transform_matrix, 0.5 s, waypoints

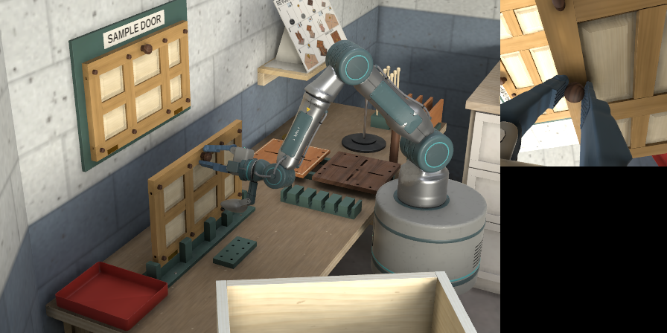R 614 342 299, 100 -2 -3, -1 45 -89, 27. Base. Camera -473 2214 1310, 40 -81 -43, -90 -45 0
matrix: -0.030 -0.013 0.999 0.614 -0.891 0.454 -0.021 0.342 -0.454 -0.891 -0.025 0.299; gripper: 0.027
base: 0.000 0.000 0.000

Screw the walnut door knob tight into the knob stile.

matrix: 0.006 0.017 1.000 0.615 0.074 0.997 -0.018 0.349 -0.997 0.074 0.005 0.314; gripper: 0.021
